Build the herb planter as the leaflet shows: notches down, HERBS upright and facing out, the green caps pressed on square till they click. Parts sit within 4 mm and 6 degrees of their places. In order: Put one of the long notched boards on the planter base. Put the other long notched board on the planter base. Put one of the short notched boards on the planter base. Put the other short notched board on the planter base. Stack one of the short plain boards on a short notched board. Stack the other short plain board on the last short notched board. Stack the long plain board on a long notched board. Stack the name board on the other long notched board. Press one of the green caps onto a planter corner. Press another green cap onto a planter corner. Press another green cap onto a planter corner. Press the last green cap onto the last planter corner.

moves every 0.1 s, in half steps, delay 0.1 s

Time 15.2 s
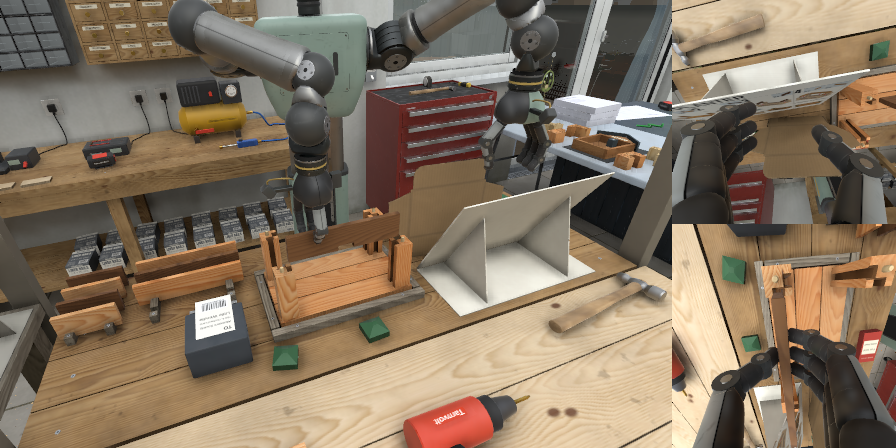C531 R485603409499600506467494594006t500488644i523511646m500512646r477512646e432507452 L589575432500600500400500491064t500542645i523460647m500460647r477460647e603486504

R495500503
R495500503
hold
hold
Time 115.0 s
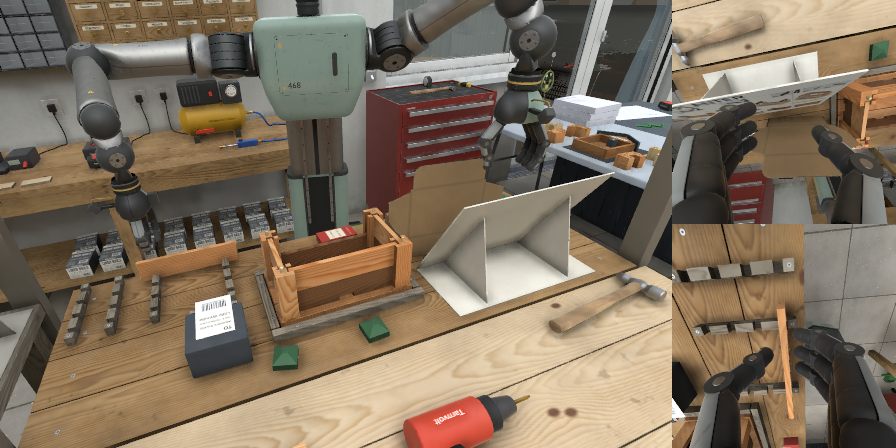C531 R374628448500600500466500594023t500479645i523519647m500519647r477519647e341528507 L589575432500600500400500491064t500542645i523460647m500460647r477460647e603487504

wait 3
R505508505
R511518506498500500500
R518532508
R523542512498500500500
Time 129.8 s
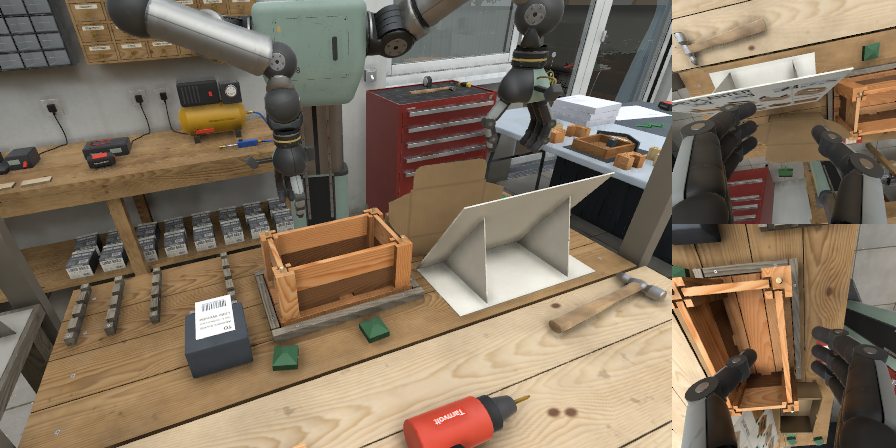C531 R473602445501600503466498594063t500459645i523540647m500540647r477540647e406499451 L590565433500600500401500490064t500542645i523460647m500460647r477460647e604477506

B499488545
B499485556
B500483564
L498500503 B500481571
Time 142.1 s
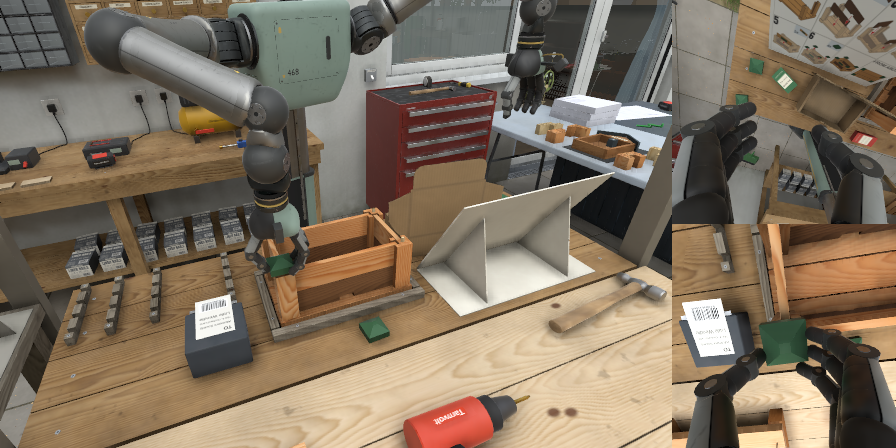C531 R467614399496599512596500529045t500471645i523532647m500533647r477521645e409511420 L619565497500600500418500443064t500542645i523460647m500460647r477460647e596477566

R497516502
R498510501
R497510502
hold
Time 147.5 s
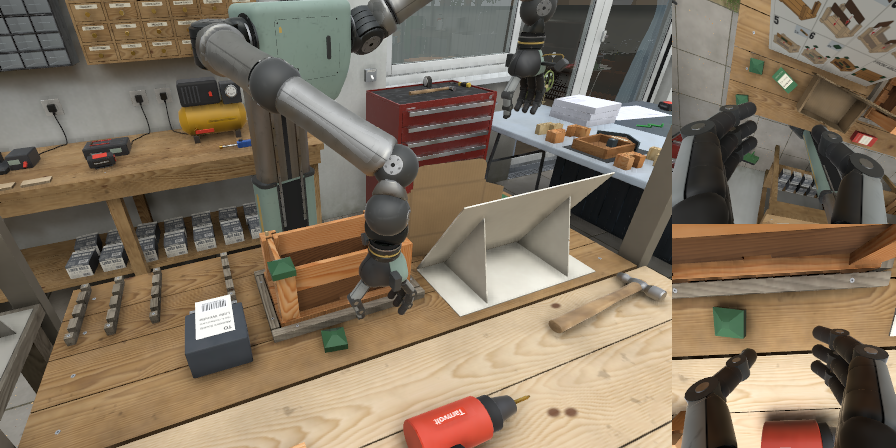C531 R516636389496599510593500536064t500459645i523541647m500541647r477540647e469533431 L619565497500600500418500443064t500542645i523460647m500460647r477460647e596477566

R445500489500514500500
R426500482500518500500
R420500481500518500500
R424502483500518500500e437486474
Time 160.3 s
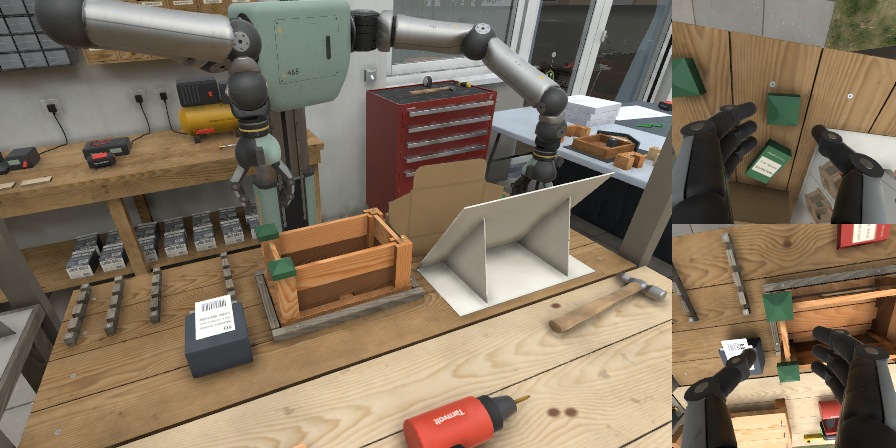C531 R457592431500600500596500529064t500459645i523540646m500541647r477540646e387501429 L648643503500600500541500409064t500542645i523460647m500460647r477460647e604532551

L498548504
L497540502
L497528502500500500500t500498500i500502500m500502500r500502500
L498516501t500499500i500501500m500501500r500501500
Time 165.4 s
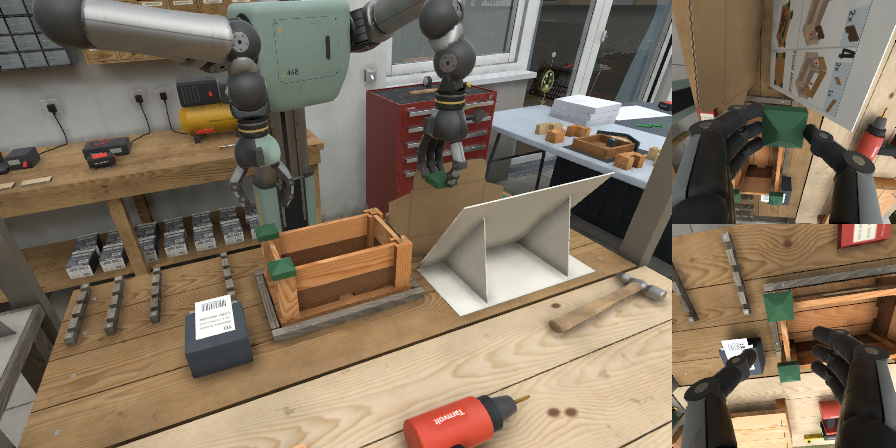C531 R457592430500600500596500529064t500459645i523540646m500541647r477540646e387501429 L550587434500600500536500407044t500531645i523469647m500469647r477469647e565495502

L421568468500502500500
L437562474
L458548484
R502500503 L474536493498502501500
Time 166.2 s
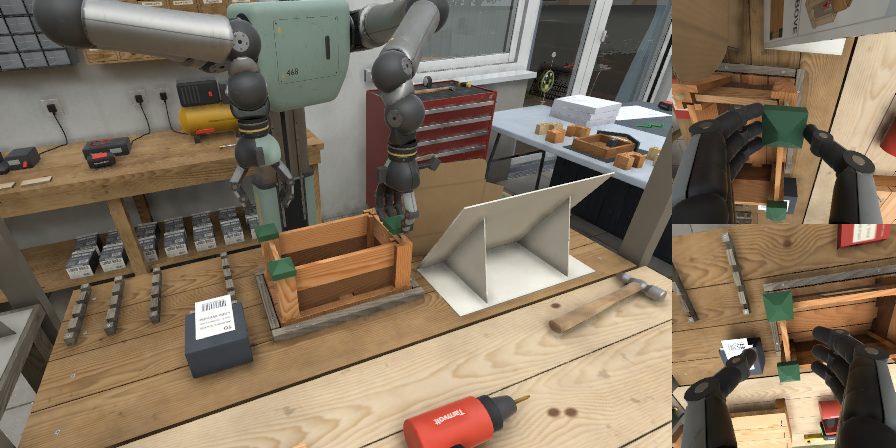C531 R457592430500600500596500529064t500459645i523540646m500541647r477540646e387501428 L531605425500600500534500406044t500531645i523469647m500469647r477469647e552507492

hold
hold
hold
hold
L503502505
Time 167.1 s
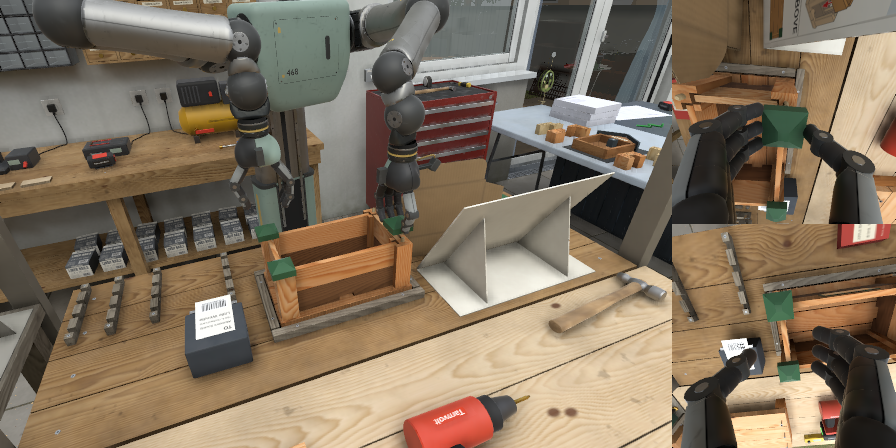C531 R457592430500600500596500529064t500459645i523540646m500541647r477540646e387501428 L531605425500600500534500406044t500531645i523469647m500469647r477469647e552507492

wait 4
L508508504
L514516507
L517528508498498501500
L516534506
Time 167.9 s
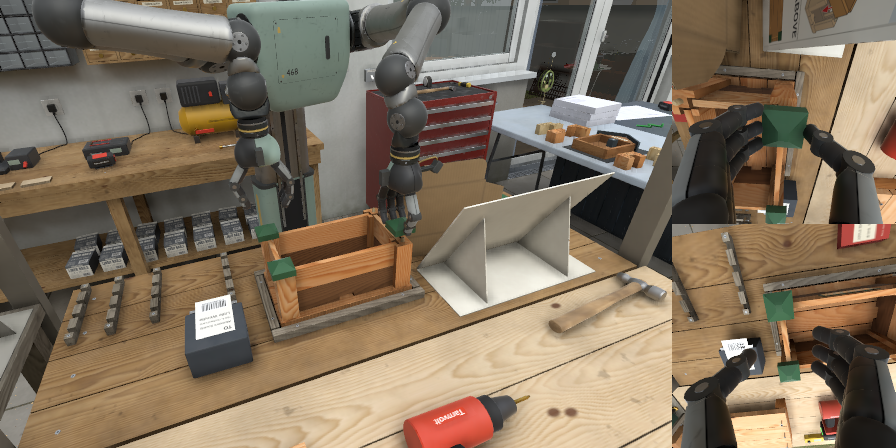C531 R457592430501600500596499529064t500459645i523540646m500541647r477540646e387501428 L534608426500600500534500406044t500531645i523469647m500469647r477469647e554509493

L511532505
L502524503
L498522504
L498518504
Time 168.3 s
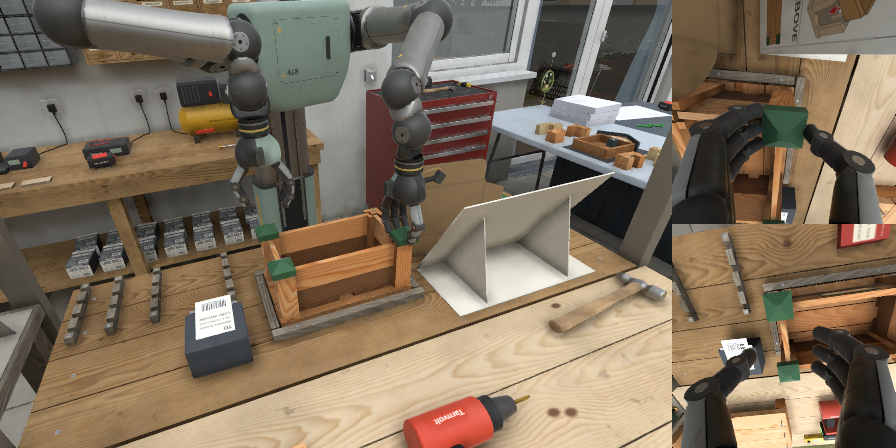C531 R457592430500600500596500529064t500459645i523540646m500541647r477540646e387501428 L535614426500600500535500406044t500531645i523469647m500469647r477469647e554513492

L501514504
L501514504
hold
hold
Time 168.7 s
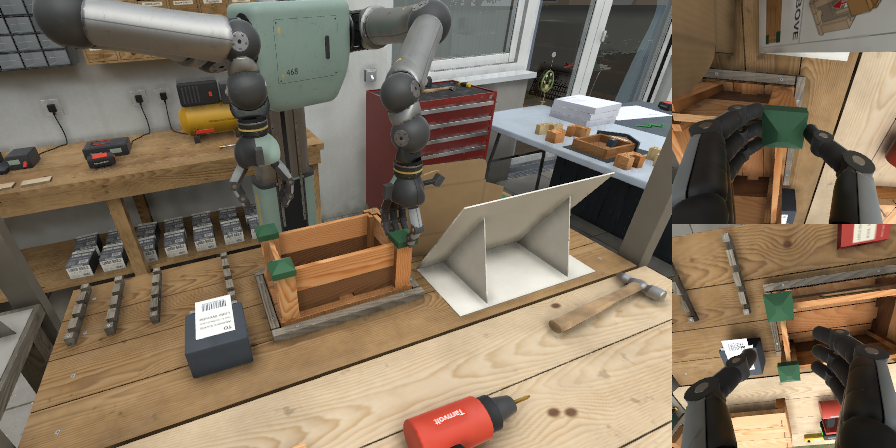C531 R457592431501600500596500529064t500459645i523540646m500541647r477540646e387501428 L535615426500600500535500406044t500531645i523469646m500469646r477469646e554513492

L502512503
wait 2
L502504503
L502496503
hold
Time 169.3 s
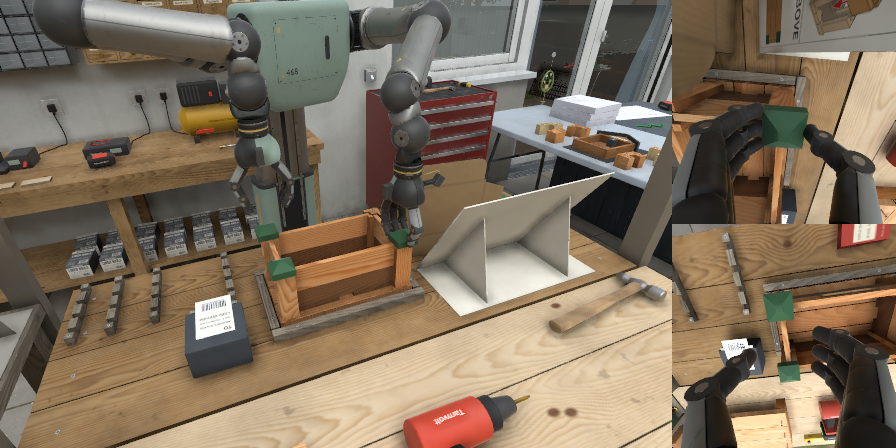C531 R457592430500600500596500529064t500459645i523540646m500541647r477540646e387501428 L535615426500600500535500406044t500531645i523469646m500469646r477469646e554513492

L501496504497500499500
hold
hold
L502498503500500500500t500482495i500510498m500510498r500510498
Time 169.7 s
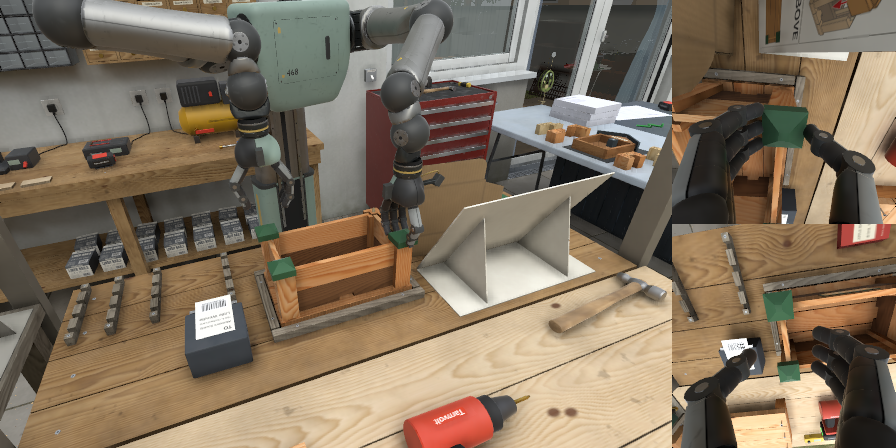C531 R457592430500600500596500529064t500459645i523540646m500541647r477540646e387501428 L535615426500600499535499406044t500531645i523469646m500469646r477469646e555513493

L502500503t500494499i500503500m500503500r500503500
Lt500501500i500499500m500499500r500499500
hold
Lt500501500i500499500m500499500r500499500
L501498502
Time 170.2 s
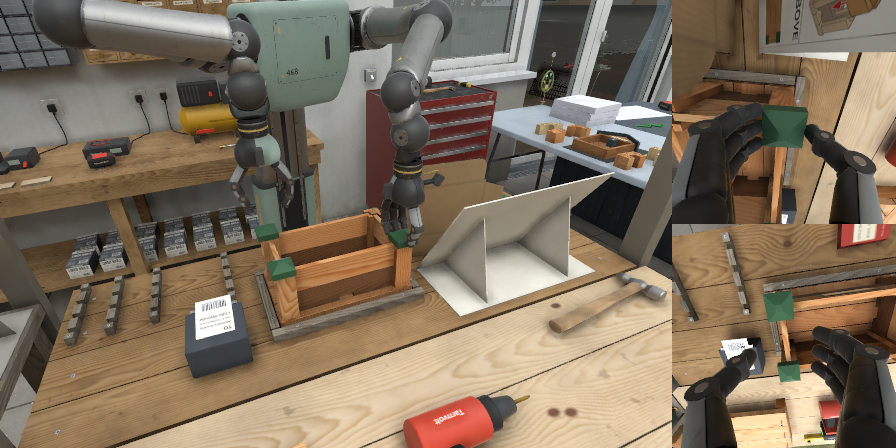C531 R457592430501600500596500529064t500459645i523540646m500541647r477540646e387501428 L535614426500600499535499406048t500533645i523467647m500467647r477467647e555513493

L499488503t500502500i500498500m500498500r500498500
L501472504t500506500i500495500m500495500r500495500
L509446513t500508500i500492500m500492500r500492500
L518424524500498500500i500494500m500494500r500494500
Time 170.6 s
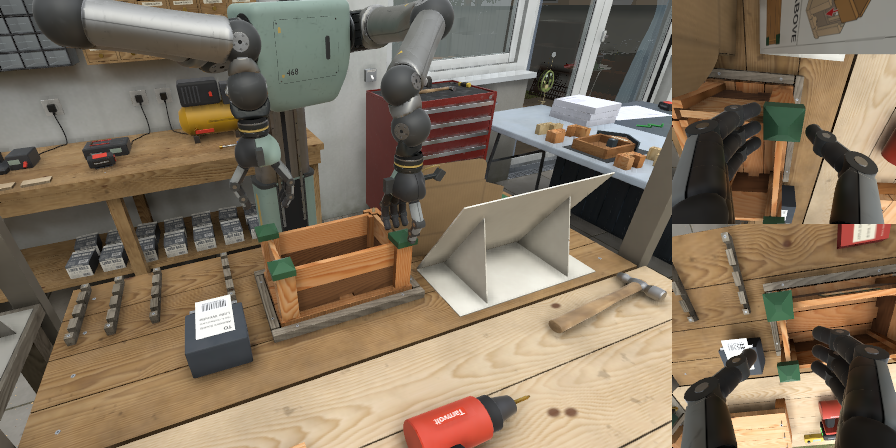C531 R457592430500600500596500529064t500459645i523540646m500541647r477540646e387501428 L536608427500600499535499406056t500537645i523463647m500463647r477463647e557508494

L535408542i500497500m500497500r500497500
L549404556500496500500
L560406566e557424561
L566414574503496501500t500501500e551420570
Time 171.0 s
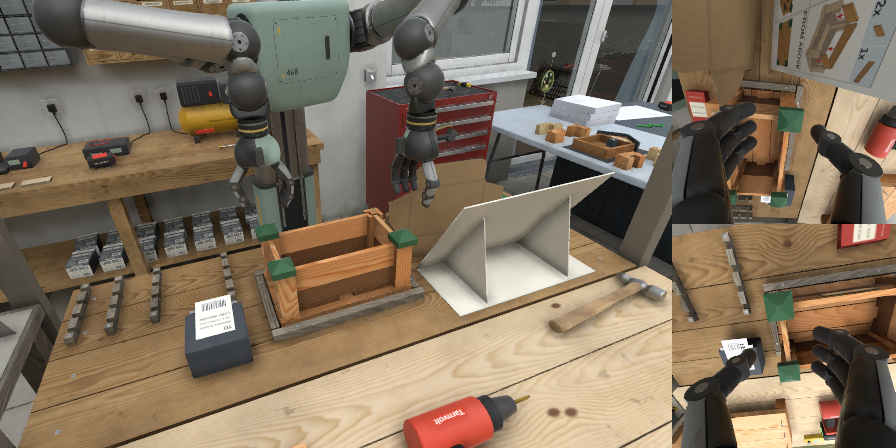C531 R457592430501600500596500529064t500459645i523540646m500541647r477540646e387501428 L545588437500600498537498407063t500541645i523460647m500460647r477460647e569494505

L573424581503494501500e555432579
L576438586503494501500
L583456593503494501500e559462593
L588472597500494500500e550462597
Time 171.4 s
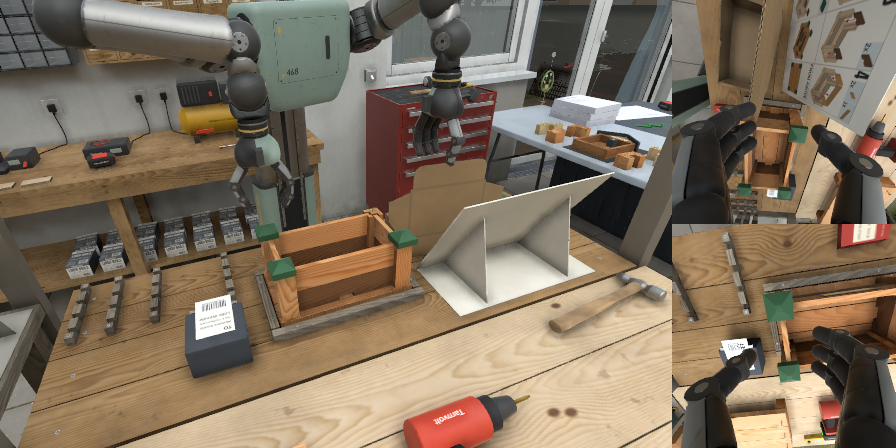C531 R457592430501600500596499529064t500459645i523540646m500541647r477540646e387501428 L561574455500600499541499409064t500541645i523460647m500460647r477460647e582482525

L588492597500494500500e548478595
L586508597501494502500e549500592
L587522596503494501500
L586532594502494499500
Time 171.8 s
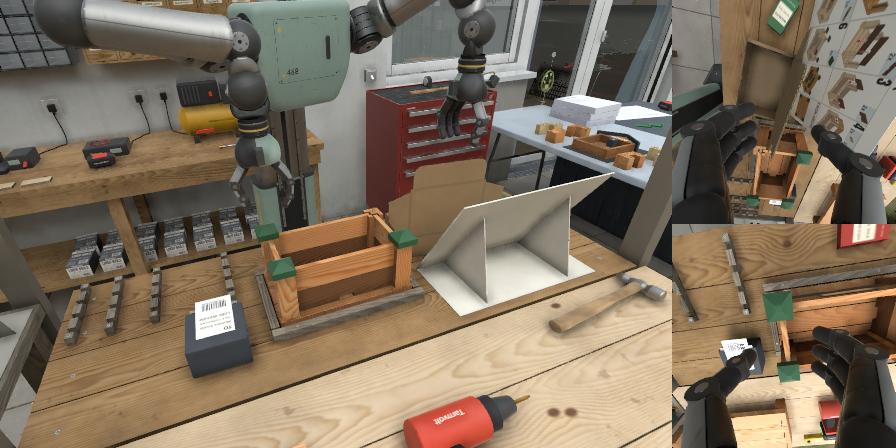C531 R457592431500600500596500529064t500459645i523540646m500541647r477540646e387501429 L580574475499600499545500411064t500541645i523460647m500460647r477460647e593481546

L585538592
L582542592500496500500
L583546593500494500500
L581548590502494499500
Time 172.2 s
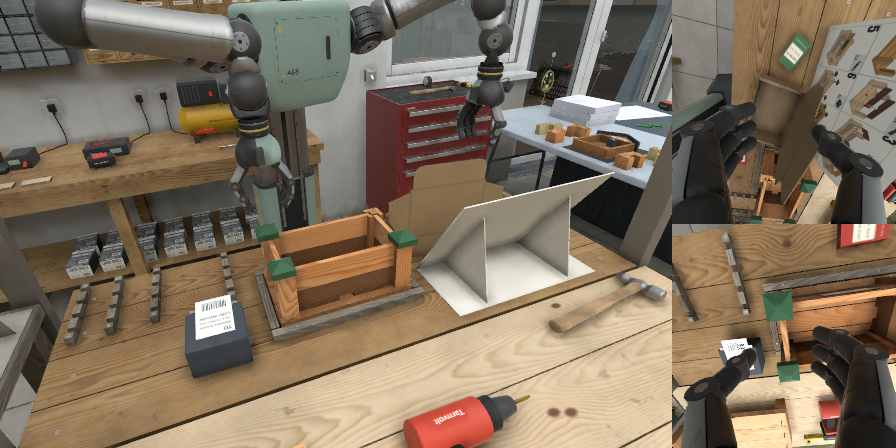C531 R457592431501600500596500529064t500459645i523540646m500541647r477540646e387501429 L599583495499600499548499412064t500541645i523460647m500460647r477460647e601489567

L579554587502496499500
L578558585499496498500
L574564583499494498500e510556563
L573572581502494499500e509562557
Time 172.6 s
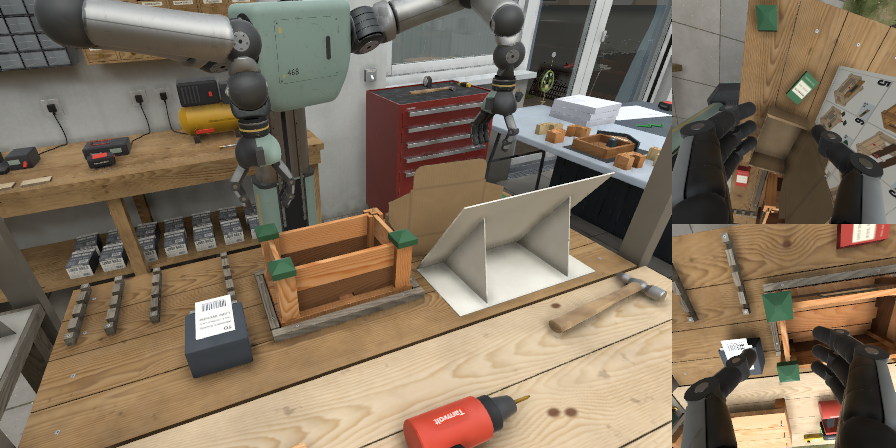C531 R458592431500600500596500529064t500459645i523540646m500541647r477540646e387501428 L616595514500600499551499414064t500541645i523460647m500460647r477460647e604500583

L570580576502496499500e506566549
L566586574499496498500e502564542
L561590567499496498500e500558529
L556596563501496497500e500554519
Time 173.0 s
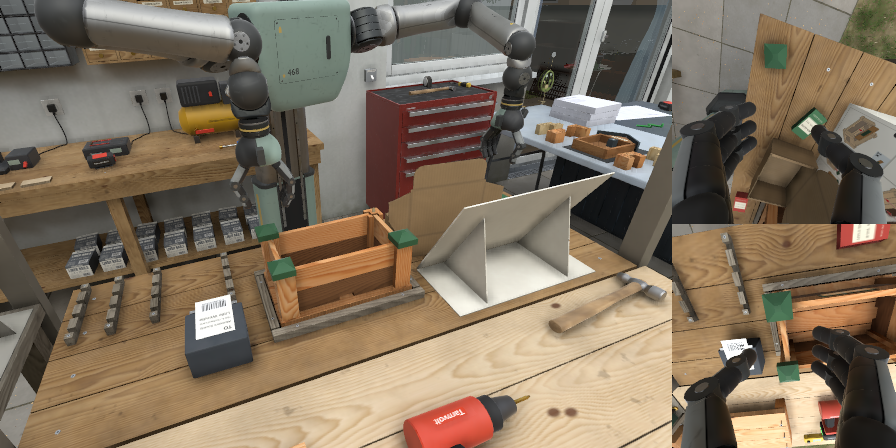C531 R458592431500600500596500529064t500459645i523540646m500541647r477540646e387501428 L631614530499600500554500416064t500541645i523460647m500460647r477460647e605514592

L545592554501496497500e502546506
L537582545499496498500e503534501
L527564533
L518546519
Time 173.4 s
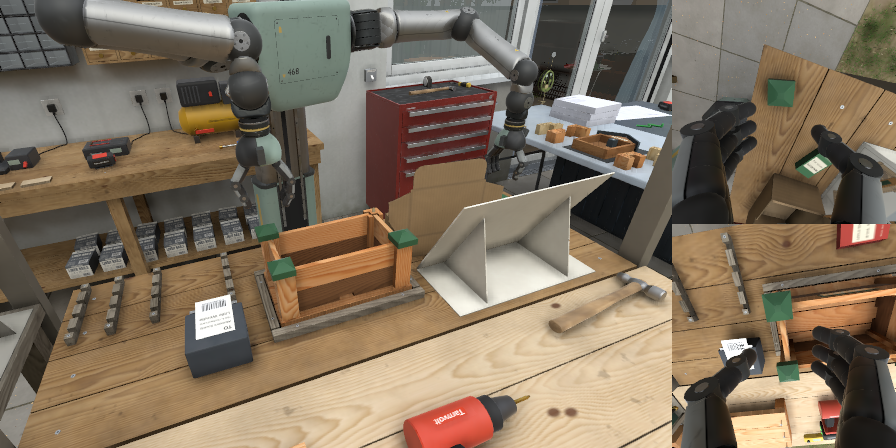C531 R458592431500600500596500529064t500459645i523540646m500541647r477540646e387501428 L640632540500600500556500417064t500541645i523460647m500460647r477460647e605522593

L509528511
L503516508
L499506503500498500500
hold
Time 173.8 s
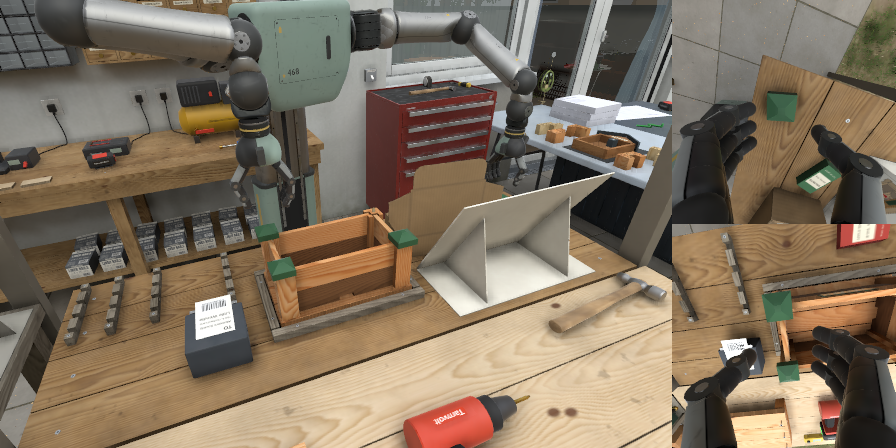C531 R458592431500600500596500529064t500459645i523540646m500541647r477540646e387501428 L642636542500600500556500417064t500541645i523460647m500460647r477460647e605523592

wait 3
L496500501
L493500497
hold
hold
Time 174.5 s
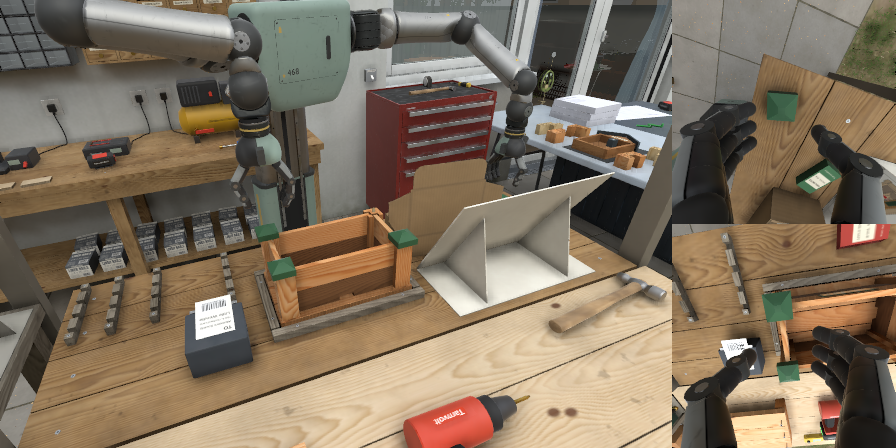C531 R458592431500600500596500529064t500459645i523540646m500541647r477540646e387501428 L641636541500600500557500418064t500541645i523460647m500460647r477460647e605523592

hold
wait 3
L497510502
L496522505
L496536508
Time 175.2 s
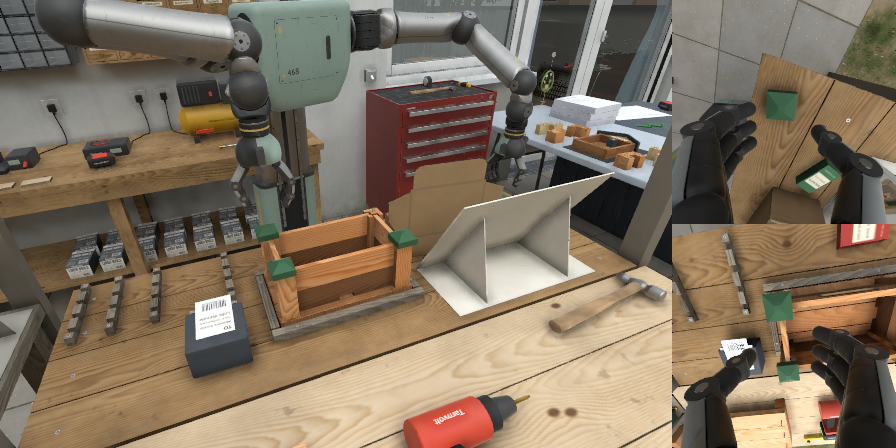C531 R458592431500600500596500529064t500459645i523540646m500541647r477540646e387501428 L641637541500600500557500418064t500541645i523460647m500460647r477460647e605524591

L496548508
L496552505499502498500e502524484
L496550505e502524484
L498538504e502518484
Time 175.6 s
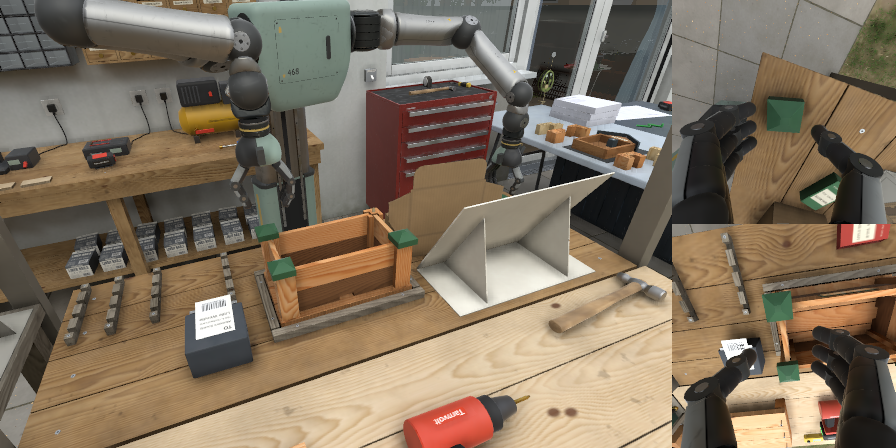C531 R458592431500600500596500529064t500459645i523540646m500541647r477540646e387501428 L641647543500600500556500417064t500541645i523460647m500460647r477460647e606528588

L497528499t500498500i500502500m500502500r500502500e501518487
L497518499t500499500i500501500m500501500r500501500e501508490
L498510501t500493500i500503500m500503500r500503500e502504492
Lt500499500i500501500m500501500r500501500
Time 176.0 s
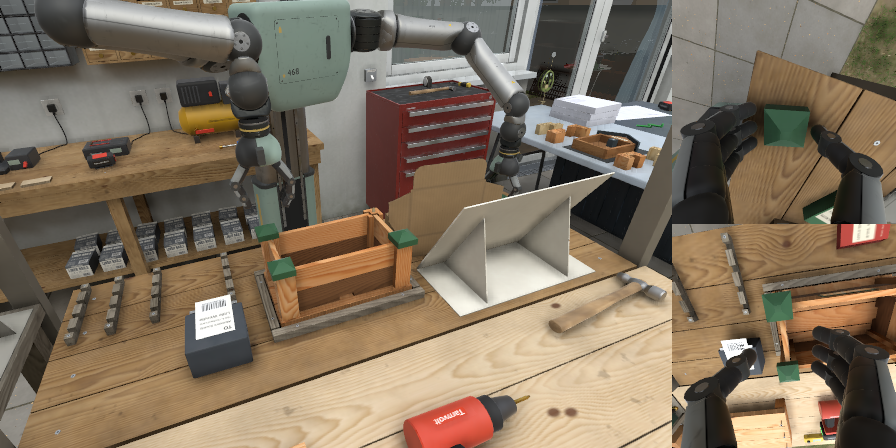C531 R458592431500600500596500529064t500459645i523540646m500541647r477540646e387501428 L641653543500600500556499417062t500541645i523461647m500461647r477461647e606530587

Lt500497500i500502500m500502500r500502500
Lt500491498i500506499m500506499r500506499
Lt500498500i500501500m500501500r500501500
Li500501500m500501500r500501500
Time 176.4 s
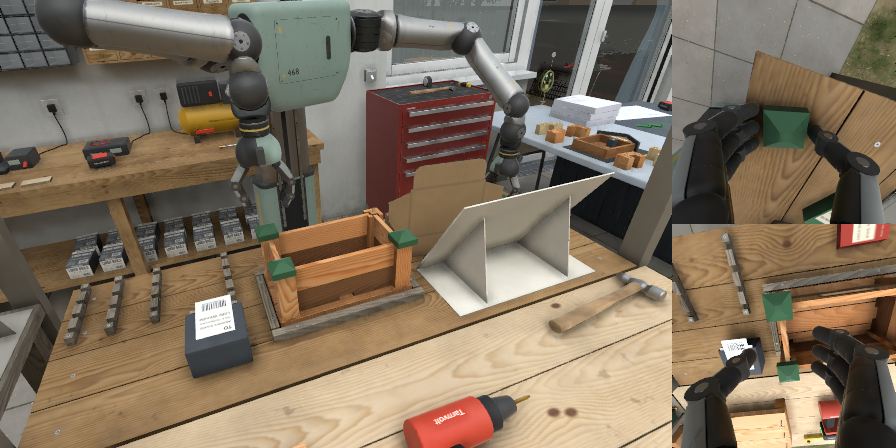C531 R458592431500600500596500529064t500459645i523540646m500541647r477540646e387501428 L641653543500600500556499417051t500534644i523465646m500465646r477465646e606531587

Lt500499501i500503500m500503500r500503500
Lt500496500i500505500m500505500r500505500
Lt500495500i500505500m500505500r500505500
Lt500495500i500505500m500505500r500505500
Li500502500m500502500r500502500
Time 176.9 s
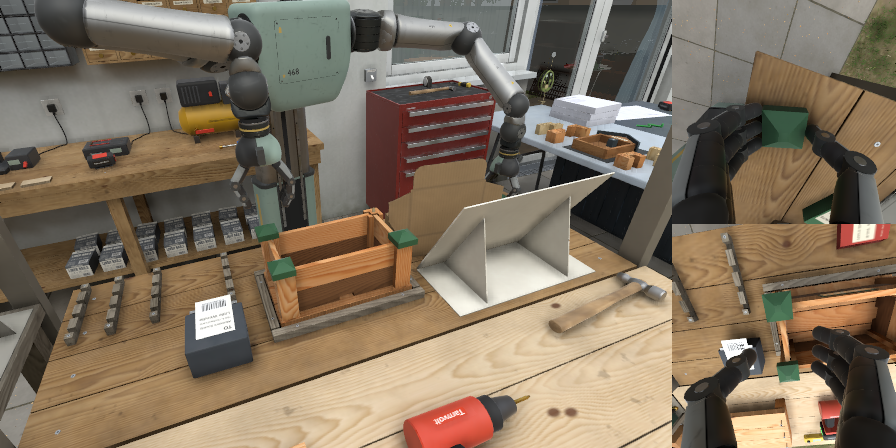C531 R458592431500600500596500529064t500459645i523540646m500541647r477540646e387501428 L641653543500600500556499417047t500533645i523468647m500468647r477468647e606531587

Lt500485497i500507499m500507499r500507499
Lt500476492i500512497m500512497r500512497
Lt500473491i500514497m500514497r500514497
Li500515496m500515496r500515496
Lt500476492i500514497m500514497r500514497
Lt500477492
Lt500477493
L497498502t500478493i500513497m500513497r500513497
L497488502
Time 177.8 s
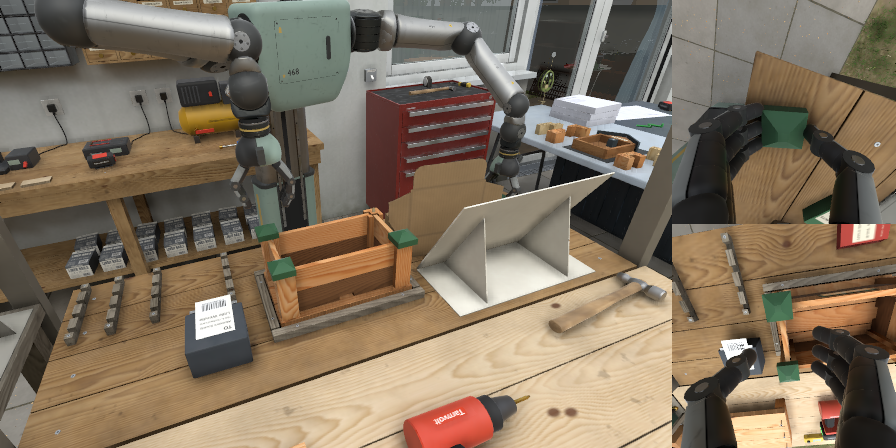C531 R458592431500600500596500529064t500459645i523540646m500541647r477540646e387501428 L641653543500600500556499417044t500531645i523469647m500469647r477469647e606530587

L494474499
L478458486
L460446472
L433444453500502500500
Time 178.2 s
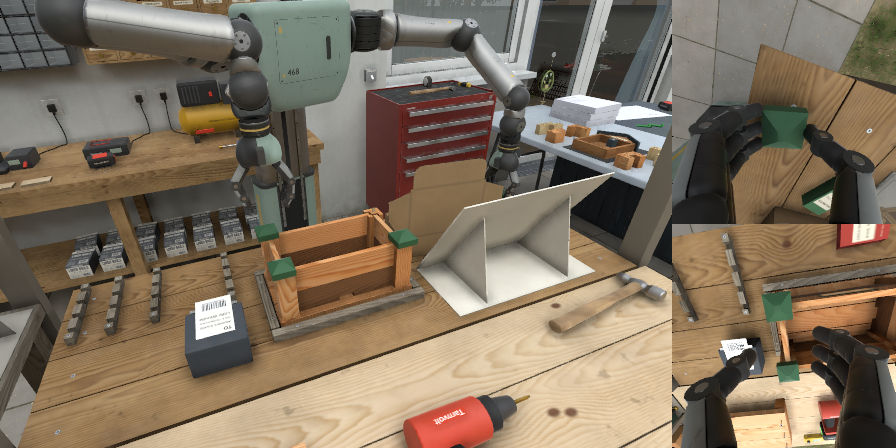C531 R458592431500600500596500529064t500459645i523540646m500541647r477540646e387501428 L636644539501600499556499417044t500531645i523469647m500469647r477469647e605527591

L413446440503504501500
L401450434503504501500
L400454432500504500500
L398456436500504500500e508482458
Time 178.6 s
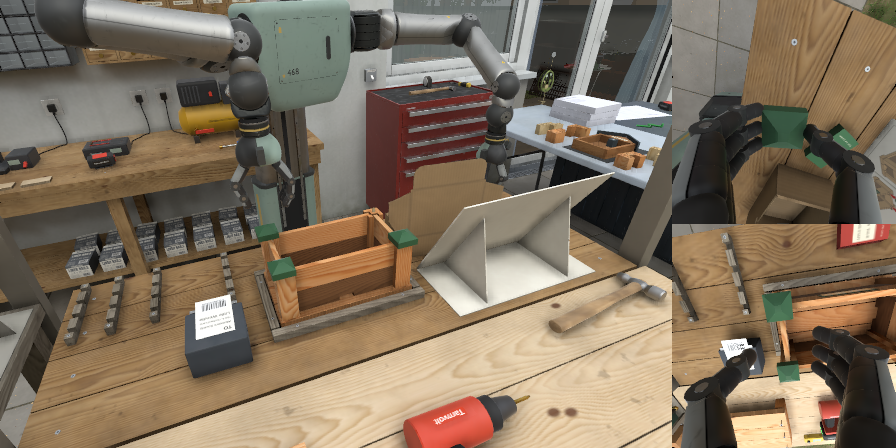C531 R458592431500600500596500529064t500459645i523540646m500541647r477540646e387501428 L616633525501600500553499415044t500531645i523469647m500469647r477469647e606524588

L396458437501504502500
L394460438501506502500
L392462442501506502500
L391458445498506501500
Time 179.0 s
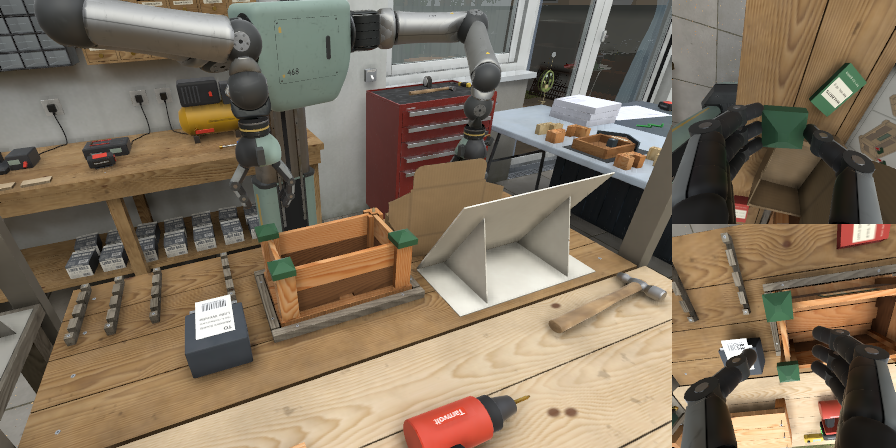C531 R458592431500600500596500529064t500459645i523540646m500541647r477540646e387501428 L594624512501600500550500413044t500531645i523469647m500469647r477469647e608521576

Re502500499 L390456446498506501500e498480417
L389454451500506500500e493466406
L388452454e485454397
L390448457501504502500e474438395
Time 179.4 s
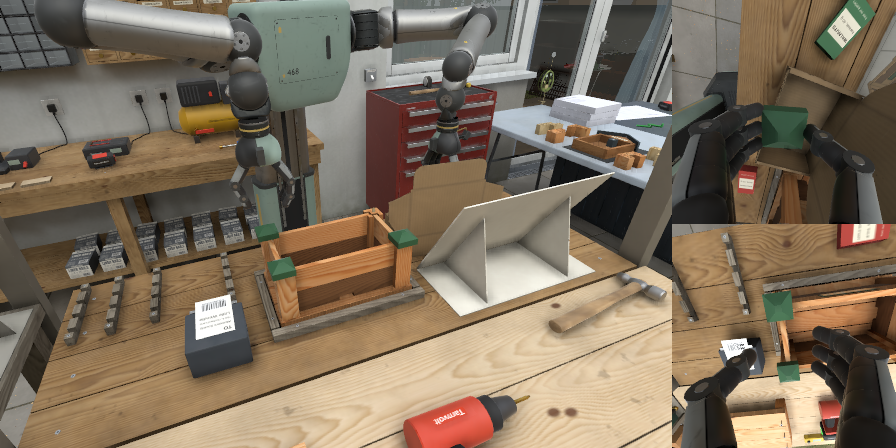C531 R458592431500600500596500529064t500459645i523540646m500541647r477540646e387501428 L570613500501600499547499412044t500531645i523469647m500469647r477469647e606515556

L393444458501504502500e462428396
L395442461501504502500e450426399
L394442460e444436405
L394446452500504500500e441452407
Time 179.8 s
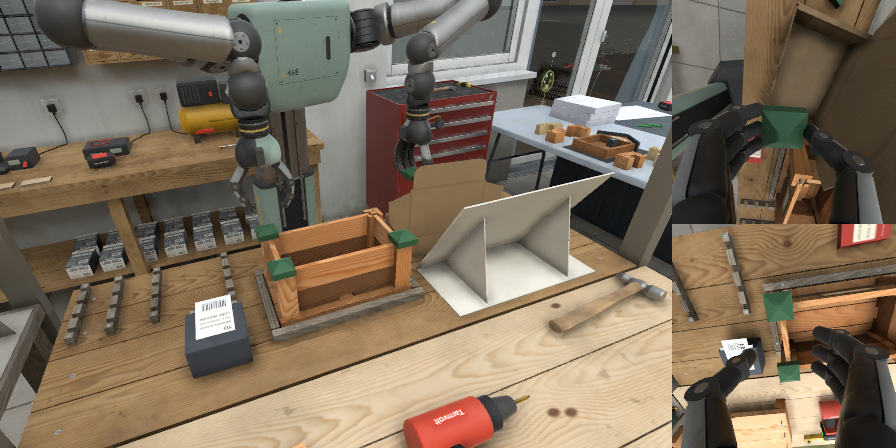C531 R457592430500600500596500529064t500459645i523540646m500541647r477540646e387501428 L547601490501600500544500410044t500531645i523469647m500469647r477469647e596500534

L396456444500504500500e427452407
L400476432501506502500e414456406
L408498422499508503500e415480412
L428524423498510501500
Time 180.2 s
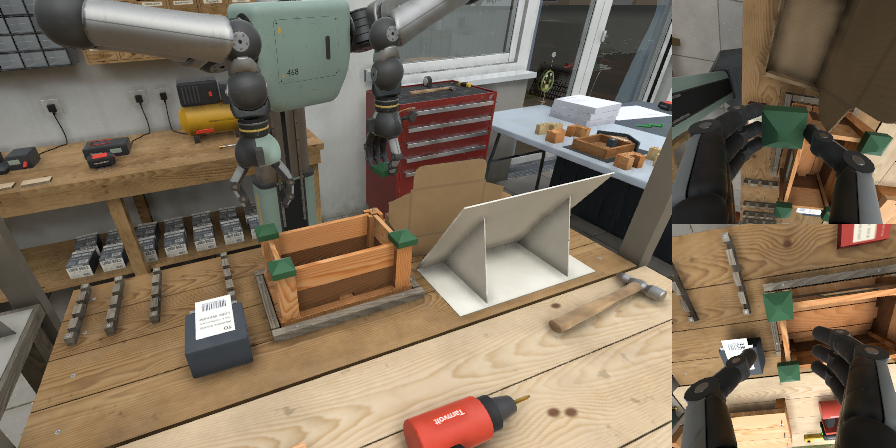C531 R457592430500600500596500529064t500459645i523540646m500541647r477540646e387501428 L525595475501600500540500408044t500531645i523469647m500469647r477469647e579492514

L452540431498510501500
L476542449498508501500
L490534466
L496524483498502501500
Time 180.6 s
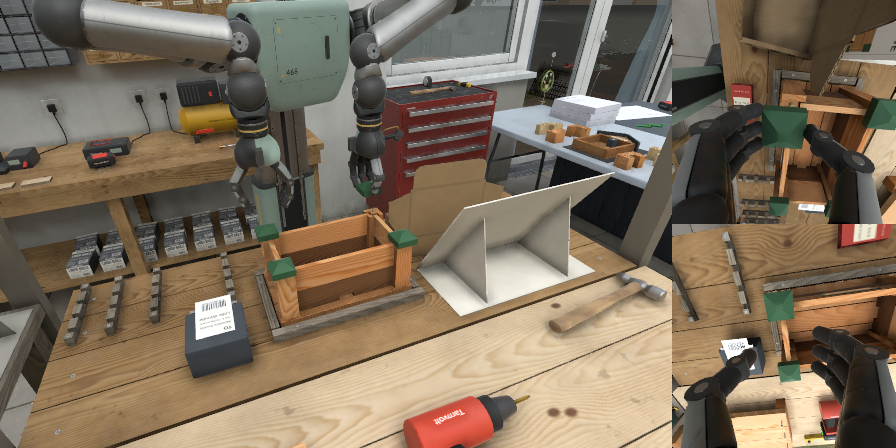C531 R457592430500600500596500529064t500459645i523540646m500541647r477540646e387501428 L518603463500600500535500406044t500531645i523469647m500469647r477469647e569498504

L498514494498502501500
L499506498
hold
hold
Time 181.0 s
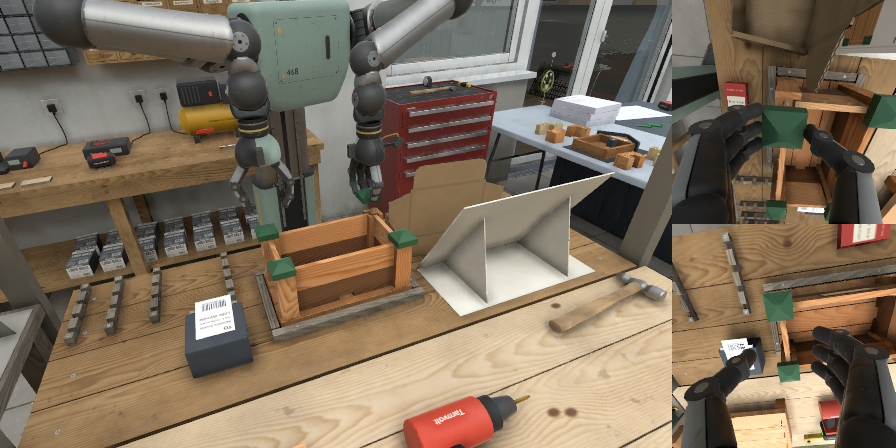C531 R457592430501600500596500529064t500459645i523540646m500541647r477540646e387501428 L517605461500600500534500406044t500531645i523469647m500469647r477469647e569499503

hold
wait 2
L503500505
L504500507
L503502505
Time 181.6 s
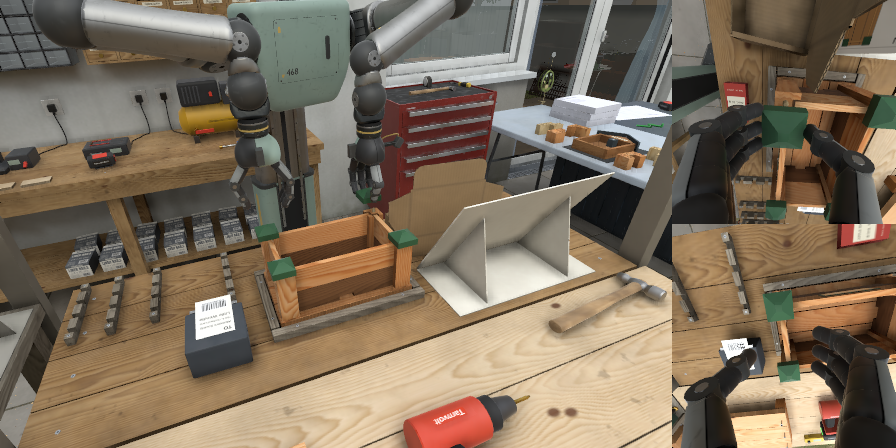C531 R457592430500600500596500529064t500459645i523540646m500541647r477540646e387501428 L518604462500600500534500406044t500531645i523469647m500469647r477469647e569499503

hold
hold
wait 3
L506508506
L512516507
